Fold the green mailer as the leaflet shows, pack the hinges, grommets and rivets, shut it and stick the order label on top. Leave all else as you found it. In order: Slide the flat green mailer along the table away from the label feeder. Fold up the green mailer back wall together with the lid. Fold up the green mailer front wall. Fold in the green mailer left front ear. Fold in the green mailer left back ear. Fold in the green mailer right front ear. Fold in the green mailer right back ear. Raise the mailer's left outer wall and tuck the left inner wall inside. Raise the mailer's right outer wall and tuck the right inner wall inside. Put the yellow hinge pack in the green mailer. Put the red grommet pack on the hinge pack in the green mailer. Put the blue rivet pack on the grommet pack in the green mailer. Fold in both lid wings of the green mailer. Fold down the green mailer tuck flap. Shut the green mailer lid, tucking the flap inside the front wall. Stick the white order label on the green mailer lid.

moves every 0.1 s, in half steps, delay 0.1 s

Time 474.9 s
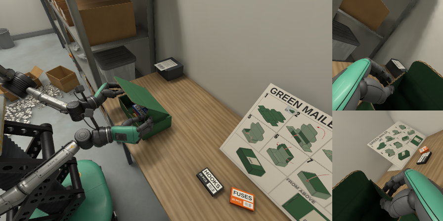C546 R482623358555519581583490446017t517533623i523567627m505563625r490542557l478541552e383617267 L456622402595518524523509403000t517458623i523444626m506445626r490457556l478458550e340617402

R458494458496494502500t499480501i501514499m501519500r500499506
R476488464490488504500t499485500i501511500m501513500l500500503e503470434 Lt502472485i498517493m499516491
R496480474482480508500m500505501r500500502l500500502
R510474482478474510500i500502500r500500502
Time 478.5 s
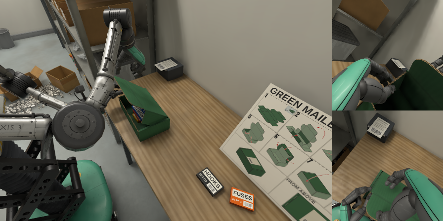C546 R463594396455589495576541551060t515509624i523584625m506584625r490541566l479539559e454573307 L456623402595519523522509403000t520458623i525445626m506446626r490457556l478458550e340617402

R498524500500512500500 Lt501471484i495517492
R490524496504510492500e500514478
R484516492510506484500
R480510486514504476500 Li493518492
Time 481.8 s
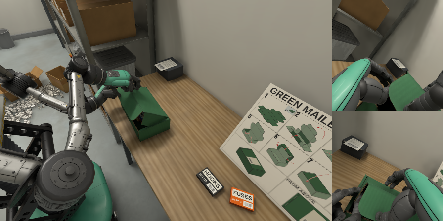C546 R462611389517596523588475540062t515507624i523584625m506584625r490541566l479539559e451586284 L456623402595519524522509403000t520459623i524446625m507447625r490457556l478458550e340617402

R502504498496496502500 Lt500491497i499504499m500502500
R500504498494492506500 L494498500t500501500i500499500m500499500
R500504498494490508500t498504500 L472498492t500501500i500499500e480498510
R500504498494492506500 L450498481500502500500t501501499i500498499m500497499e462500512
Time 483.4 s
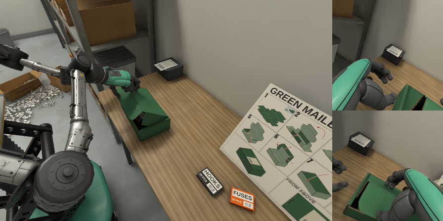C546 R461612388510598519587482547060t515510625i523584625m506584625r490541566l479539559e451584283 L453620417583552478472503404028t515475624i524432625m506432625r490460566l479460558e329598435

L572496529496530524500l500501501e566462537
L574496529496528524500e572458533
L574498523496528524500
L574498513496528522500
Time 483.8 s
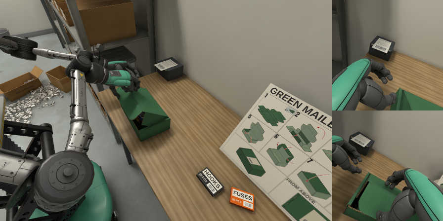C546 R461612388510598519587482547060t515509624i523584625m506584625r490541566l479539559e451585283 L466620421569562462455495411028t515475624i524432625m506432625r490460566l479461559e339592441

L568502493498526520500
L560508473498522518500
Rt499502501 L550514459498518516500
L543514452498516512500
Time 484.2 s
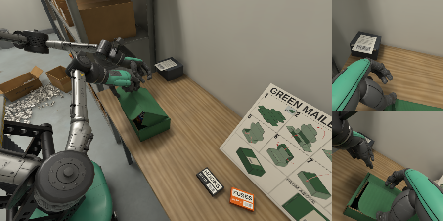C546 R461612388510598519587482547061t515509624i523584625m506584625r490541566l479539559e451585283 L480620419551569449440486421028t515475624i524432625m506432625r490460566l479461559e356586441

L537512450498514510500
L530512456500510508500e546490478
L518508472500506506500
hold
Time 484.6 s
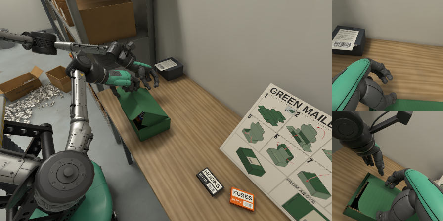C546 R461612388510598519587482547061t515509625i523584625m506584625r490541566l479539559e451584283 L488623408539573443433480429028t515475624i524432625m506432625r490460566l479461559e368584436

Rt500503500
hold
Rt500503499
hold
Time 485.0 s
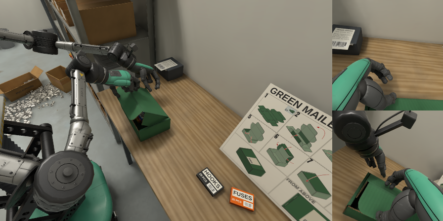C546 R461612388510598519587482547061t515509625i523584625m506584625r490541566l479539559e451584283 L488624408538573443433479429028t515475624i524432625m506432625r490460566l479461559e368584436

L502500502
hold
hold
L502500500
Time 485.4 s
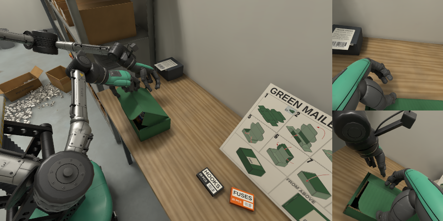C546 R461612388510598519587482547060t515509624i523584625m506584625r490541566l479539559e451584283 L488624408538573443433479429028t515475624i524432625m506432625r490460566l479461559e368584435

hold
hold
Rt499503501 L498510500500498500500
R502502502500498498500 L496518500
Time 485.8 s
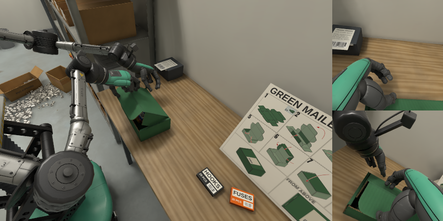C546 R461612388510598519587482547060t515509624i523584625m506584625r490541566l479539559e451584283 L488624408538573443433479429028t515475624i524432625m506432625r490460566l479461559e369584435

R508506504502496494500 L494524500500498500500
R512512506506496490500 L494522502500498500500
R512518506506498490500 L496516502
R512520506
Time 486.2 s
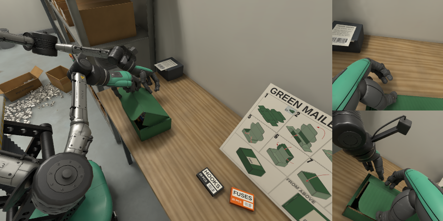C546 R463614389514596522585476548061t515508625i523584625m506584625r490541566l479539559e451585282 L487628408539572443434479428026t519473624i524432625m506432625r490460566l479461559e367586435

R512520508502500496500 Lt495502500
R514522508 Lt494503501
R516522508498500504500t500504499 Lt493503501
R516518508496500508500
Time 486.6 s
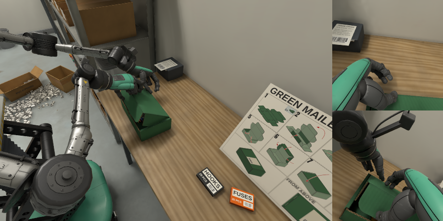C546 R465618390514597522585477548062t515507625i523584625m506584625r490540565l479539559e450586283 L487628408539572443434479428026t519473624i524432625m506432625r490460566l479461559e367586435

R514516508498500504500t500506499 L500508498t492503500
R508518504502500496500 Lt491504500
R500522500508500486500t500508500e496508488 Lt491504500
R494522496512500480500t500508500r500499501 Lt491504500
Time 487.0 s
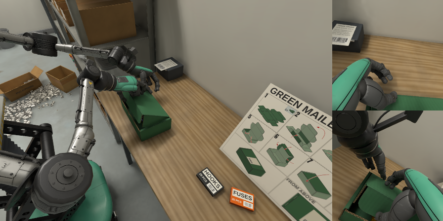C546 R467620391515596522585476548063t515507624i523584625m506584625r490541565l479539559e450586283 L487628408539572443434479428027t518473624i524432625m506432625r490460566l479461559e367586435

R494520496512498480500t500508500 Lt491504500
R494518498510498484500t500508501 Lt491505500
R496512500508500490500t500509501 Lt490505500
hold
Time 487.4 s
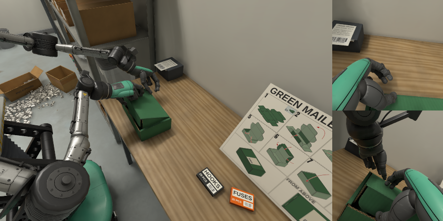C546 R466624390526592529580463546061t515508624i523584625m506584625r490540566l479539559e448589280 L487628408539572443434479428027t516474624i524432625m506432625r490460566l479461559e368586435

hold
Rr501500501
Rt500508499
R502500502498500500500t500503500i500505500m500505500 Lt490505500
R500500500494502504500t500499500i500507500m500507500
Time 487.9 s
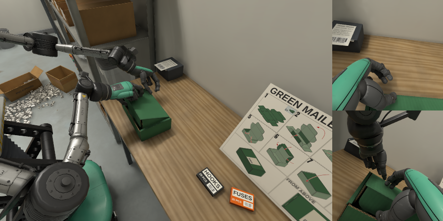C546 R466624390527592530580462546060t515509625i523584625m506584625r491540566l479539559e448590280 L487627408539572443434479428027t516474624i524432625m506432625r490460566l479461559e368586435

R498500498490502510500t500497500
R494498498486502512500t500497500
R494500496486502514500t499496500r499500500 L496504502
R496500498486502518500r499500499 L494490508
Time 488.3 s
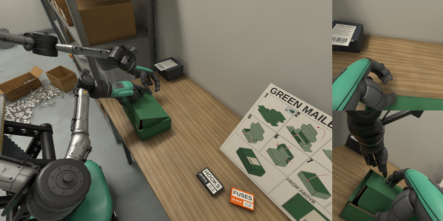C546 R465624389521595521583471547071t515506625i523591625m506592625r491540567l479539559e449589282 L488627408539572443434479428028t515475625i524432625m506432625r490460566l479461559e368586435

R496502498484500522500t500497500 L490474516502500500500
R494506498484500524500m500498500 L482466522
R494514498486500526500 L470464528t505498500
R496516498488500522500m500495500e506492514 L450466535t508496500
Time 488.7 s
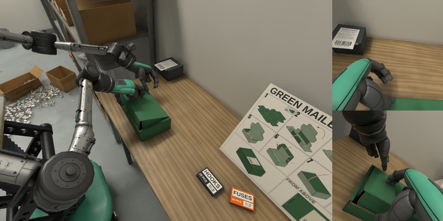C546 R463624389507599512587488549076t515503625i523592625m506595625r490540566l479539559e450587286 L484622412539573444434480428032t506479624i524432625m506432625r490460566l479461559e363584439

R498518500488500520500m500494501 L434466543
R498518500490500516500 L426464545t504498500e426472543
R498516500494500512500m500493501 L426466545
R498510498496500508500m500494500 L438468537
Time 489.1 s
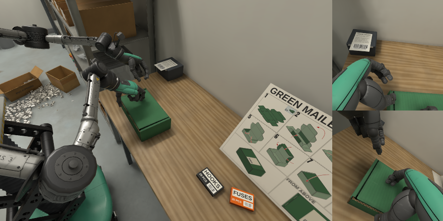C546 R463627389495600505587502549075t515502625i523592625m506593625r490540566l479539559e451586288 L473616420540573444434480427028t514475624i524432625m506432625r490460566l479461559e353581445

L454478528
L478490514
Rm500495501 L494498504
hold
